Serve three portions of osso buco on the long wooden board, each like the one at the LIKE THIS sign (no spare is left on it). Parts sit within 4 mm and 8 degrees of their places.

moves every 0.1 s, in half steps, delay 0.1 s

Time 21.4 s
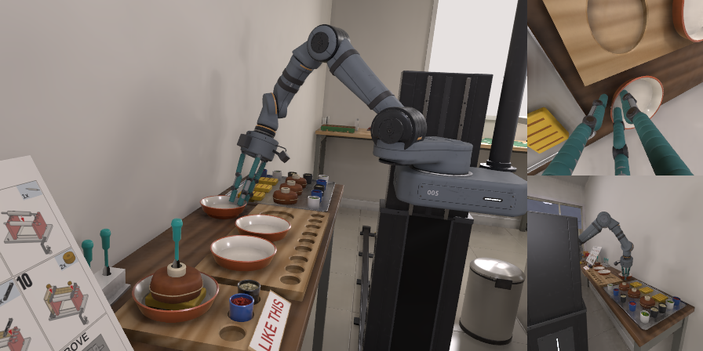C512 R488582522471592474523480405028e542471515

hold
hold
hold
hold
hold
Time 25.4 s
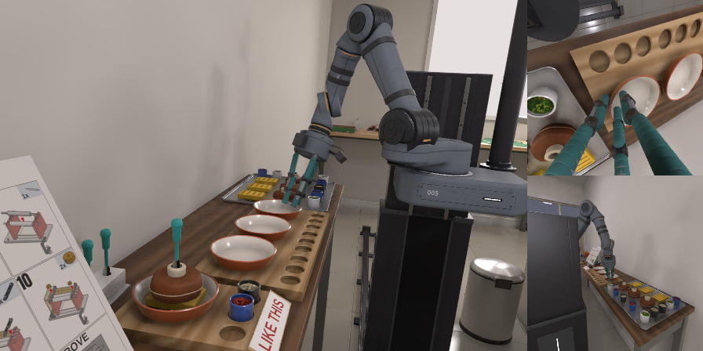C512 R526576513470591473523480405026e565459507

R486472533504476494540
R476484541506468492540
R473492544508464492540
R471496544510464491540
R471496544510464491540
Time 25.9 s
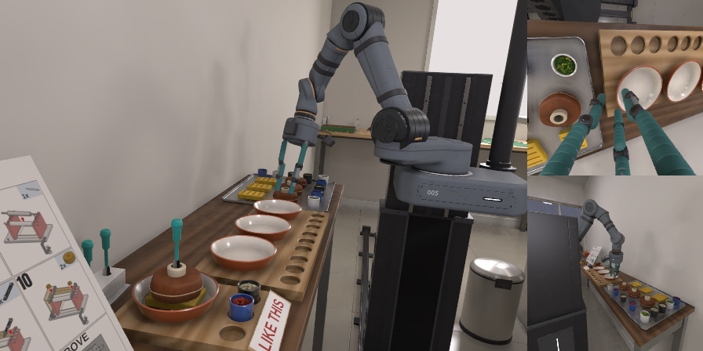C512 R521570522483594472546483413042e561458510

R470498542508466492500
R469498544508466494500
R469498544508464494500
R471498544508464494500
R470498542508466494500
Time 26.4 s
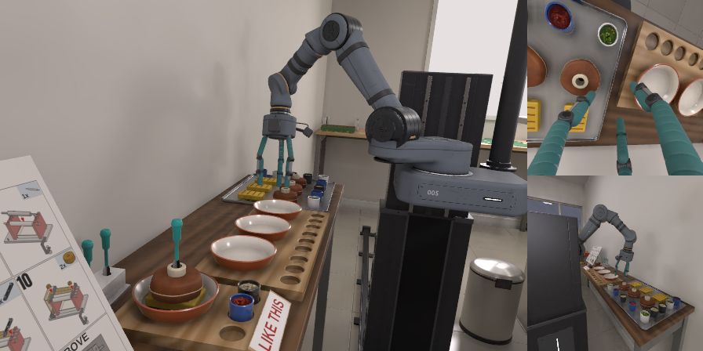C512 R513570534500597476572484432078e549463518

R471496544510466493500
R471496544510464491500
R471498544508464492500
R469500544508466494500
R471500544508466494500
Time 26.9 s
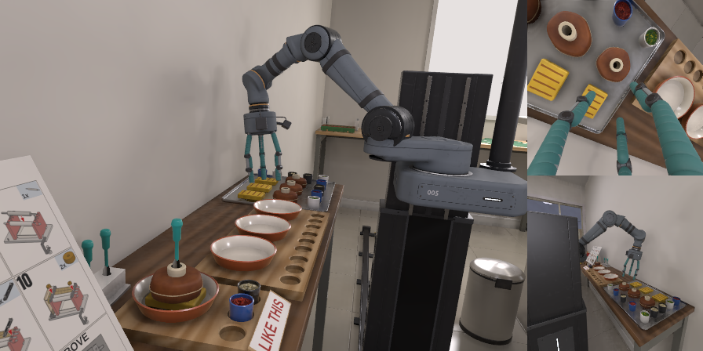C512 R505569547514598486589481458078e538470524

R474506538508470494500
R478512533506476496500
R485508519504486498500
hold
hold
